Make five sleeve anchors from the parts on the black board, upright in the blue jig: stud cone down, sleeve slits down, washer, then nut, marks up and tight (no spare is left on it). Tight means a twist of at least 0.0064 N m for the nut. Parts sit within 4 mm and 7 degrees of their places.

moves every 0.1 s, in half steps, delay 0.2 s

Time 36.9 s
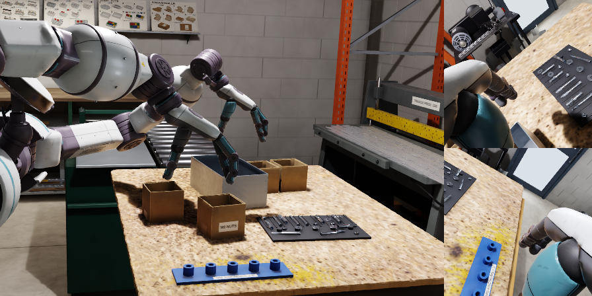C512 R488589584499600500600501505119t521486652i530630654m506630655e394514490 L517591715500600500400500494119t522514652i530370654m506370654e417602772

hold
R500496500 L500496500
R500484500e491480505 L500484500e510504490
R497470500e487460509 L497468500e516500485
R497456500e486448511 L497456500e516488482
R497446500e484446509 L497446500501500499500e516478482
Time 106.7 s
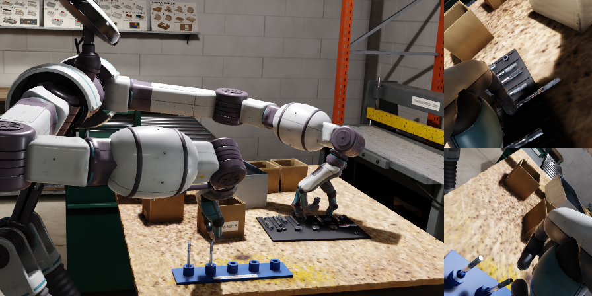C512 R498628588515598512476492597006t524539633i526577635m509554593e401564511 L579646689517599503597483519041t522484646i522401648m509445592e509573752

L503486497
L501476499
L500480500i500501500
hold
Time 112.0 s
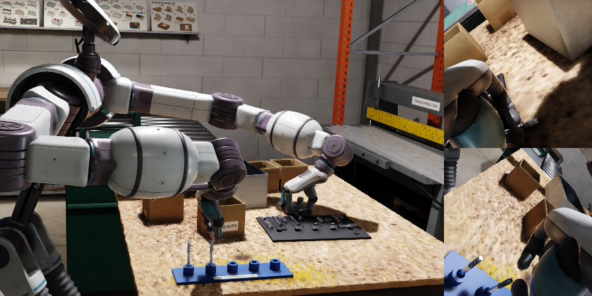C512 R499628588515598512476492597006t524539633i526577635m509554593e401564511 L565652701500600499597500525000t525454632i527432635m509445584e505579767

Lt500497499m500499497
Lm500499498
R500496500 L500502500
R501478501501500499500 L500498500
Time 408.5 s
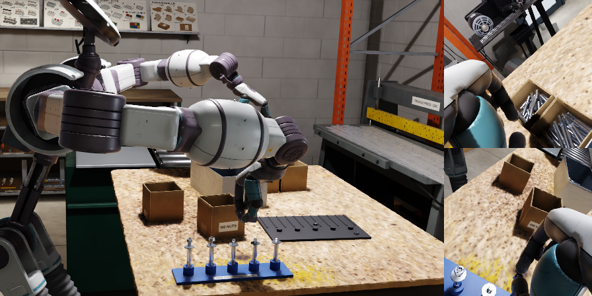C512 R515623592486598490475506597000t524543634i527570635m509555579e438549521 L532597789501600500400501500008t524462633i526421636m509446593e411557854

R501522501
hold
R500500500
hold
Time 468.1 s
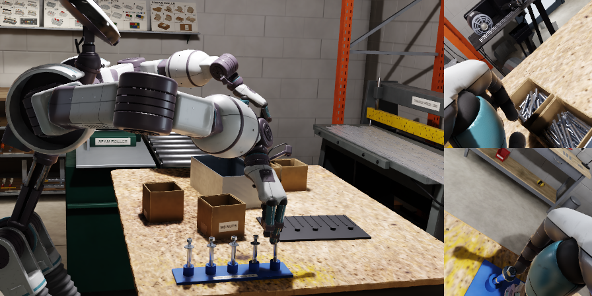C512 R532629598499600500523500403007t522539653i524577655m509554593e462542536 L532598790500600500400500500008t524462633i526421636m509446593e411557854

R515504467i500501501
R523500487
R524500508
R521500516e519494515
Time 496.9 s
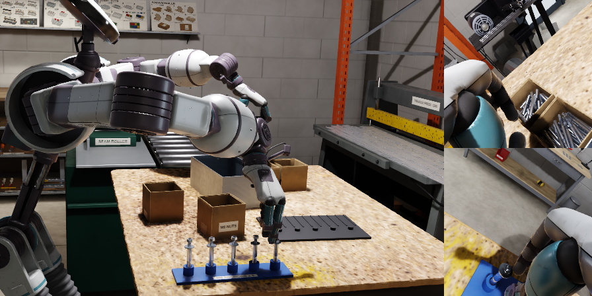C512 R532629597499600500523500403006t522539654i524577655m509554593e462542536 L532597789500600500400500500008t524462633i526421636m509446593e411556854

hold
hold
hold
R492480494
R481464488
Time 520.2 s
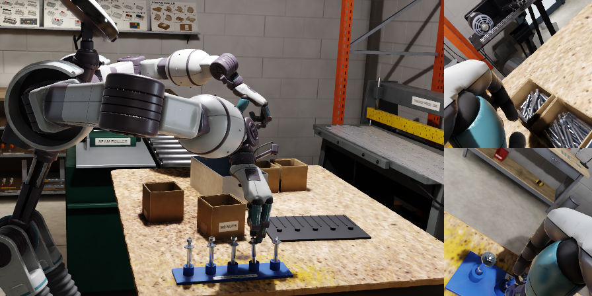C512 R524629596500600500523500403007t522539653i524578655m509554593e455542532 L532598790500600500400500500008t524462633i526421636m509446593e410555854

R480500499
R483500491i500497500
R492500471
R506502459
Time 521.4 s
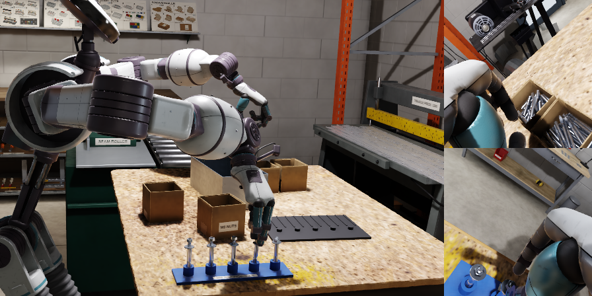C512 R525629590499600500523500403009t520537653i524577655m509554593e453543530 L532598790500600500400500500008t524462633i526421636m509446593e411555854

R503502527
R492500541t501501500
R481498532e515490513
R476498512t500499500
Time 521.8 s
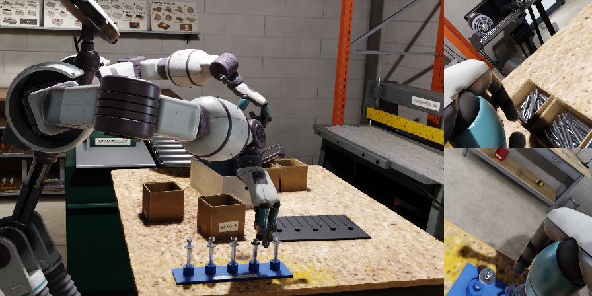C512 R528629593499600500523501403006t522539653i524577655m509554593e457543532 L532598789500600500400500500008t524462633i526421636m509446593e411555854

R477498496
R482502490
R483502494
R482502501i500498499
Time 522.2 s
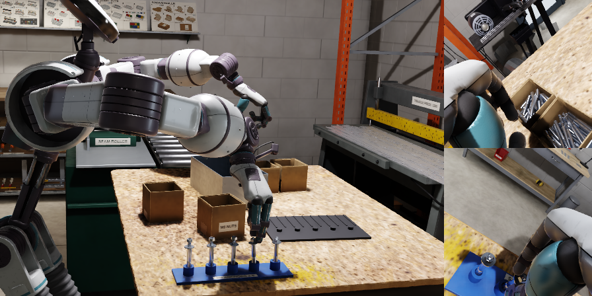C512 R523629596500600500523500403008t522539653i524579655m509554593e456542532 L532598790500600500400500500008t524462633i526421636m509446593e410555854

R480500499i500497499
R482498495i500496499
R488498493
Ri500500501
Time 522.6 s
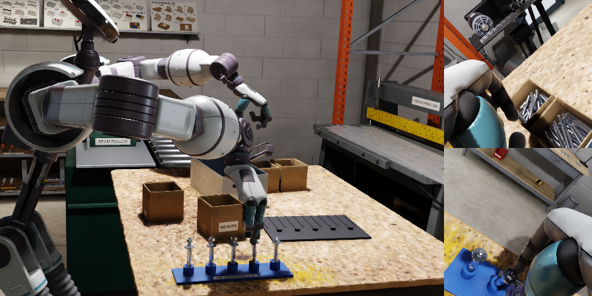C512 R520629595500600500523500403007t522539653i523578655m509554593e454543530 L532598789500600500400500500008t524462633i526421636m509446593e411555854

R501502499i500501500
hold
hold
hold
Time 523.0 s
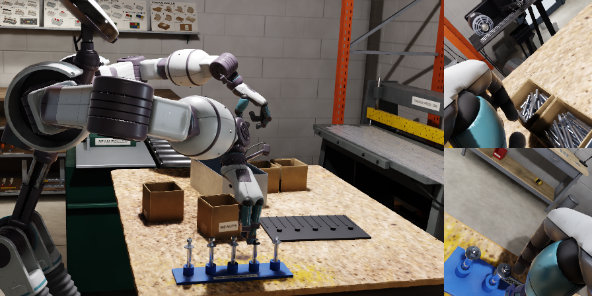C512 R519629594500600500523500403007t522539653i524577655m509554593e452543529 L532597789500600500400500500008t524462633i526421636m509446593e410555854

R503498480
R508500462
R515502467
R520500486
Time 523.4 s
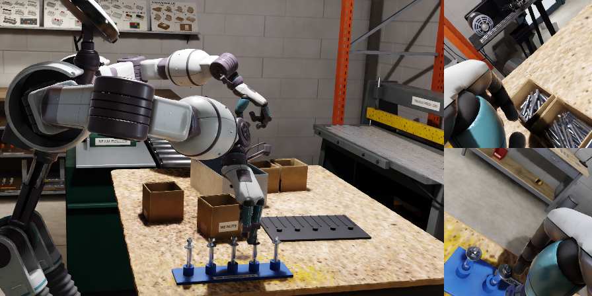C512 R519629592499600500523500403007t522539653i524577655m509554593e450544528 L532598790500600500400500500008t524462633i526421636m509446593e411555854

R522500506e518488513
R522500515e522488515
R522498509
R521500499
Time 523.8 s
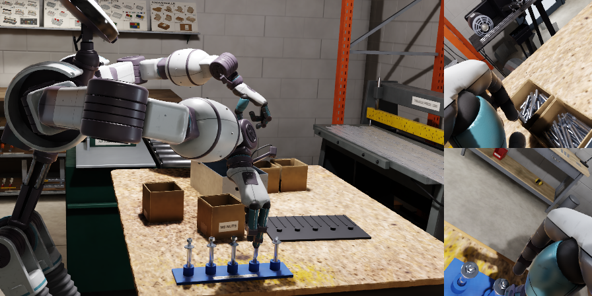C512 R523629589499600501523501403008t521538653i524577655m509554593e452543529 L532597789500600500400500500008t524462633i526421636m509446593e411555854

R521500499t501502500
R515502508
R502502526t500501500
R492498538
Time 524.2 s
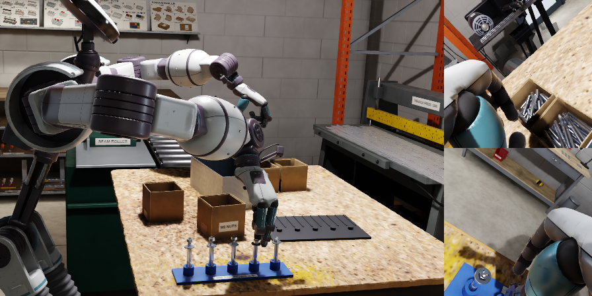C512 R527629590499600500523500403008t522538653i524577655m509554593e454543530 L532597789500600500400500500008t524462633i526421636m509446593e411555854

R481500529
R476500512
R479500495e489494494
R483500488e485498490
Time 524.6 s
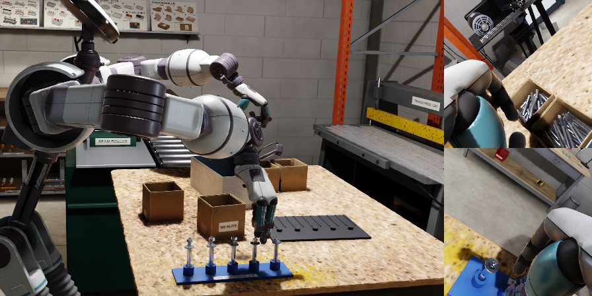C512 R525629596499600500523500403006t522539653i524577655m509554593e457543532 L532598790500600500400500500008t524462633i526421636m509446593e411555854

R483500494e489498494
R482502501e493502496
R483498499i500498500
R480504491
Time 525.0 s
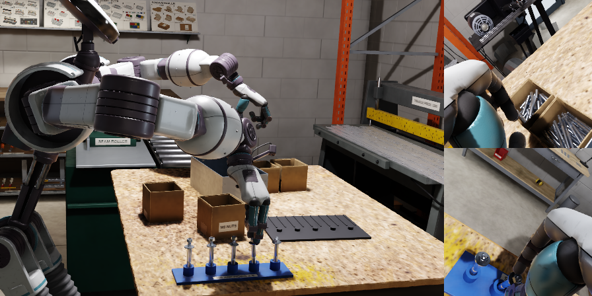C512 R522629595499600500523500403007t522539653i524579655m509554593e455543531 L532598789500600500400500500008t524462633i526421636m509446593e411555854

R492496474
R504500461
R515502469
R522500488
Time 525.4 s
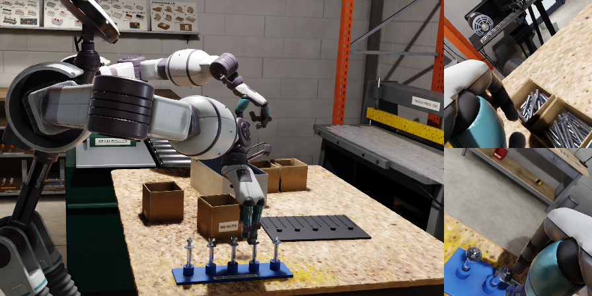C512 R519629592499600500523500403006t522539653i524577655m509554593e450544528 L532598790500600500400500500008t524462633i526421636m509446593e411555854

R522500506
R521500513
R521500508
R523500498e514488512
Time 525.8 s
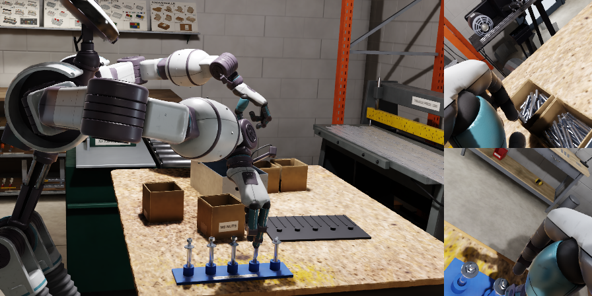C512 R523629590499600501523501403007t521539653i524577655m509554593e452544529 L532598789500600500400500500008t524462633i526421636m509446593e411555854

R521500499e514488512
R517500509e517494512
R505504526
R493500537
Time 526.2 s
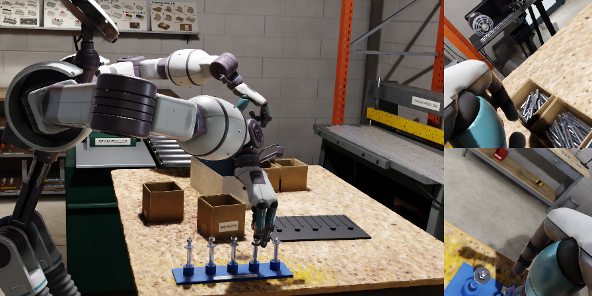C512 R527629590499600500523501403007t521538654i524577655m509554593e455542531 L532597789501600500400501500008t524462633i526421636m509446593e411555854

R482494531
R474500510
R476500495
R483500488
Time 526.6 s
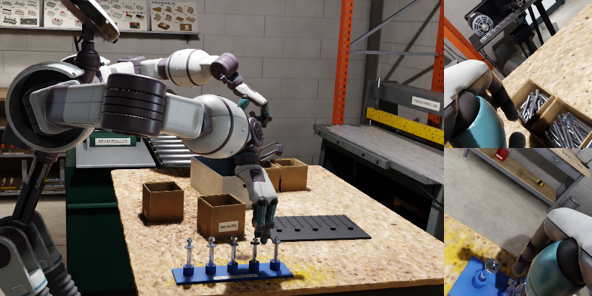C512 R526629596500600500523500403007t521539653i524577655m509554593e457542533 L532598790500600500400500500008t524462633i526421636m509446593e411555854

R483502494
R482502501
R480500499
R482500492
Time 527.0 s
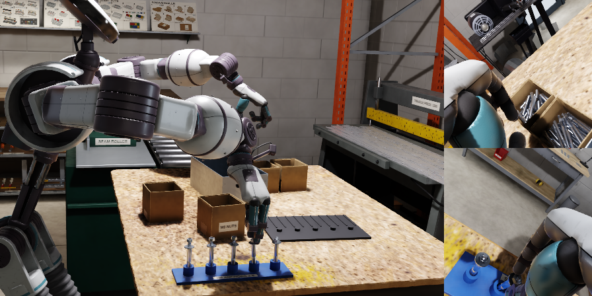C512 R522629595500600500523500403008t521539653i523579655m509554593e454543531 L532597789500600500400500500008t524462633i526421636m509446593e411555854

R492500474e478496488
R504500461e474498486
R517500468 Le500504500
R522502488e503504500
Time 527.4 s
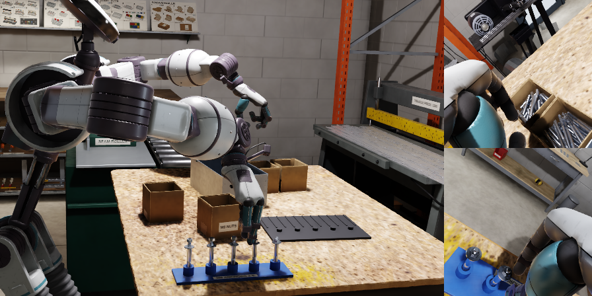C512 R519629592499600500523500403007t521539653i524577655m509554593e450543528 L532597790500600500400500500008t524462633i526421636m509446593e410555854

R522502506e517498509
R524492516e522488518
R520498509 Le500494500
R521502499e512498507
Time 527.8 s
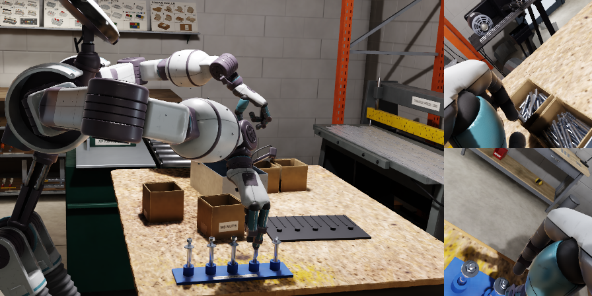C512 R523629590499600501523501403008t520538654i524577655m509554593e452543529 L532597789501600500400501500008t524462633i526421636m509446593e411555854

R517510498e515498510
R520494509e517488515
R505500526
R490506536
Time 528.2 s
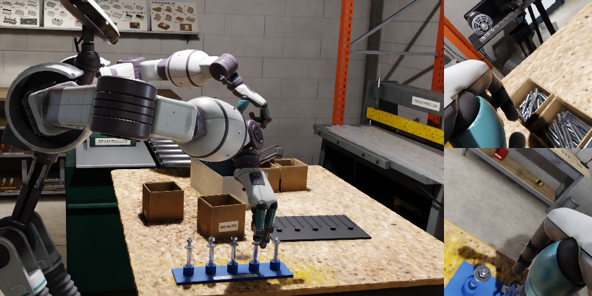C512 R528628590500600500523500403007t521538654i524577655m509554593e455542531 L532597789501600500400501500008t524462633i526421636m509446593e410555854

R481500529
R477498511
R476500495
R481502488
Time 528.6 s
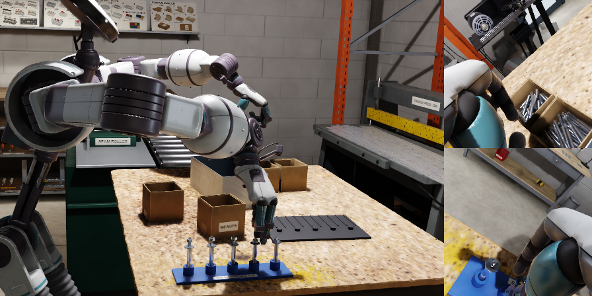C512 R526629596500600500523500403007t521539653i524577655m509554593e457542533 L532598790500600500400500500008t524462633i526421636m509446593e411555854

R483502494
R483500502i500499500
R482500501
R480500494
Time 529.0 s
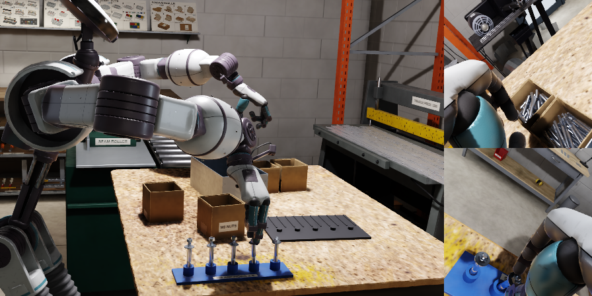C512 R522629595500600500523500403008t521539653i523579655m509554593e455543531 L532597789500600500400500500008t524462633i526421636m509446593e410555854

hold
R497500494
hold
hold
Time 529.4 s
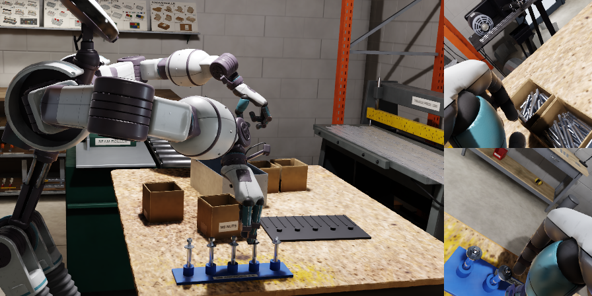C512 R519629594500600500523500403007t521539653i524577655m509554593e452544529 L532597789500600500400500500008t524462633i526421636m509446593e410555854

hold
hold
R502500482e486516488 Le503516500
R507500463
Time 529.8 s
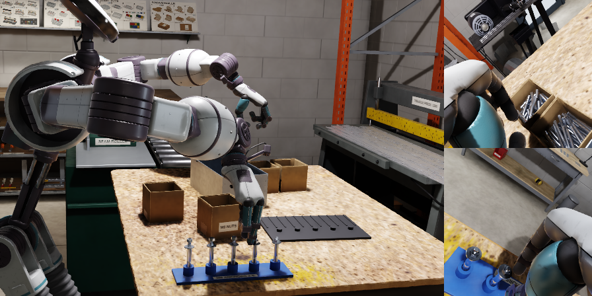C512 R519629594499600500523500403007t521539653i524577655m509554593e452544529 L532598789500600500400500500008t524462633i526421636m509446593e410555854

R514502468
R524492488
R521502505
R519502515
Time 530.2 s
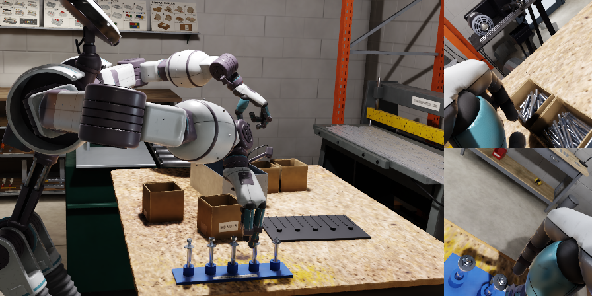C512 R520629589500600501523501403007t521539653i524577655m509554593e449546527 L532597789501600500400501500008t524462633i526421636m509446593e411557855

R522500509
R523500501
R520502501
R515502508
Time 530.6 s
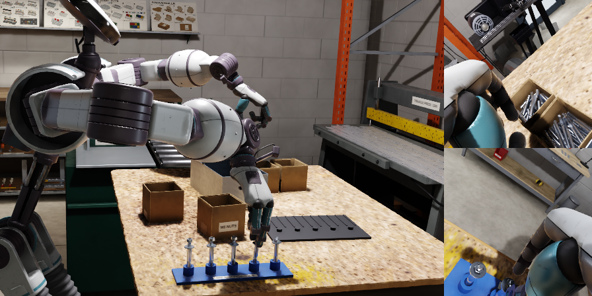C512 R526629591499600500523500403008t521538654i524577655m509554593e453546529 L532598790500600500400500500008t524462633i526421636m509446593e411557855

R505500526e522492515
R493500537e525488518 Le499500499
R481500529
R477496513
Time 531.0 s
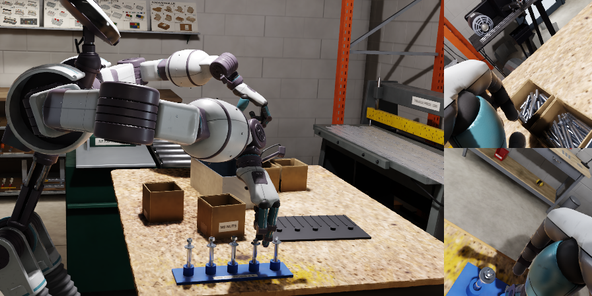C512 R528629593499600500523501403007t521539653i524577655m509554593e457545532 L532598789500600500400500500008t524462633i526421636m509446593e411557854

R476504495
R482500487
R482502492
R482500501
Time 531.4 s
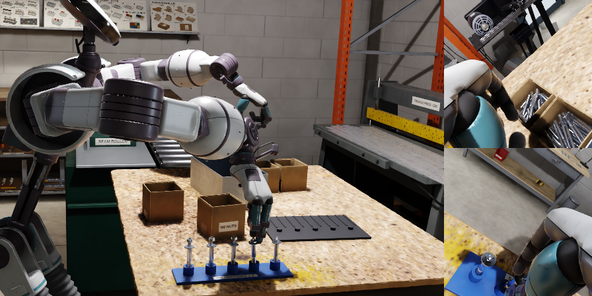C512 R523629596500600500523500403007t521539653i524578655m509554593e455545531 L532598790500600500400500500008t524462633i526421636m509446593e411557854

R480500499
R483500491i500498499
R494500473
R504500461
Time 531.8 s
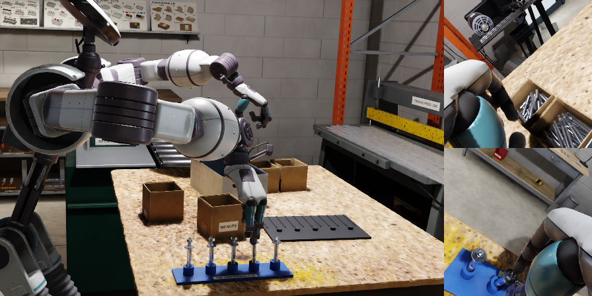C512 R520629595500600500523500403007t521539653i524578655m509554593e452546529 L532598790500600500400500500008t524462633i526421636m509446593e411557854

R515500469
R522500488e504492504
R522500506
R519500515
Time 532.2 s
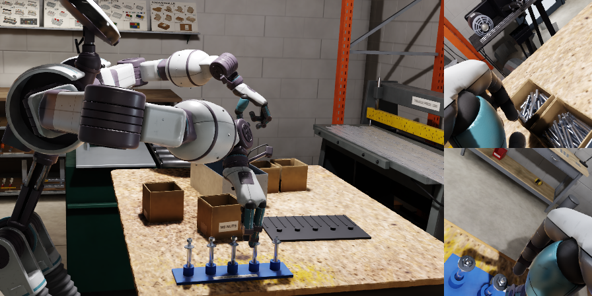C512 R521629589499600501523501403006t521539653i524577654m509554593e449546527 L532597789500600500400500500008t524462633i526421636m509446593e411557854

R520502509
R523500498
R521500499
R517500509i500501500
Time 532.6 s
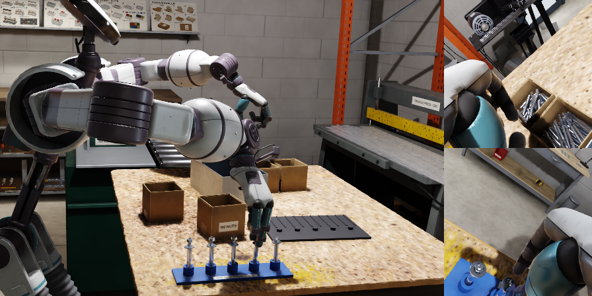C512 R525629591499600500523500403007t521538654i524577654m509554593e453545529 L532598790500600500400500500008t524462633i526421636m509446593e411557855

R505502526
R493500537
R482500528
R476500512e500494503
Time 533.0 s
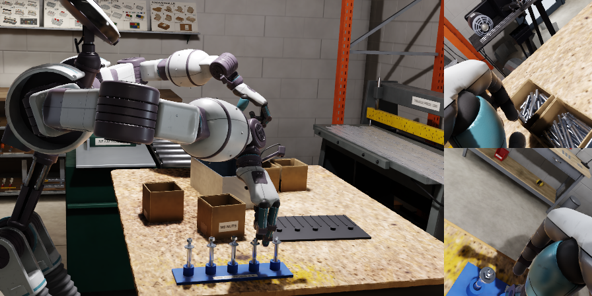C512 R528629593499600500523501403007t521539653i524577654m509554593e457545532 L532598789500600500400500500008t524462633i526421636m509446593e411557854

R476500495
R482500490
R483504494
R483502499
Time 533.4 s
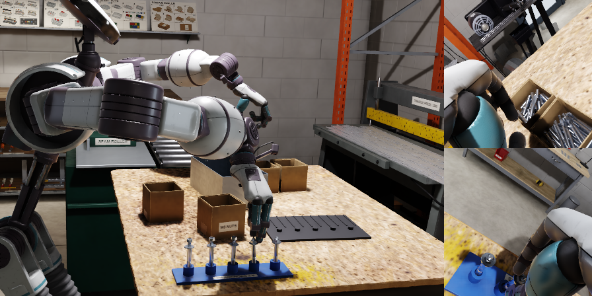C512 R523629596500600500523500403007t521539653i524577654m509554593e455545531 L532597790501600500400501500008t524462633i526421636m509446593e411556854

R479502498i499500501
R482502490
R492500474i500498500
R503500462
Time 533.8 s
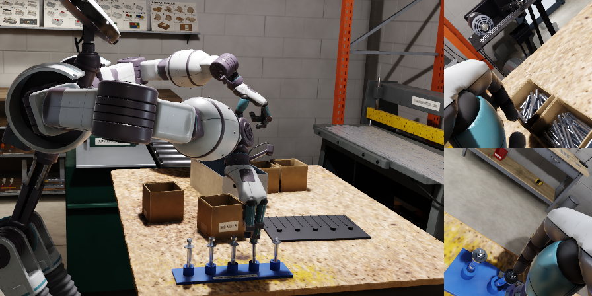C512 R520629595500600500523500403008t521539653i523579655m509554593e453545530 L532598789500600500400500500008t524462633i526421636m509446593e411556854

R515500469
R522500488
R522500506
R521500513e524488516
